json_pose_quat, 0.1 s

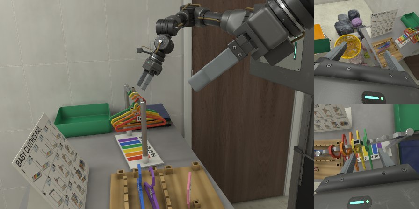R 521 -421 1153, 54 3 -84, 5 -100 0, 66. L 591 450 1379, 59 -50 -64, -64 -77 0, 110. Base. Camera 784 865 1472, -24 -92 -30, -97 26 -3
{"right": {"position": [0.521, -0.421, 1.153], "rotation": [0.007, -0.959, -0.025, -0.283], "gripper": 0.066}, "left": {"position": [0.591, 0.450, 1.379], "rotation": [0.146, 0.852, -0.309, 0.397], "gripper": 0.110}, "base": [0.000, 0.000, 0.000]}

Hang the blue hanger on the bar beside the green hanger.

{"right": {"position": [0.525, -0.401, 1.170], "rotation": [0.002, -0.964, -0.011, -0.267], "gripper": 0.074}, "left": {"position": [0.591, 0.451, 1.379]}}
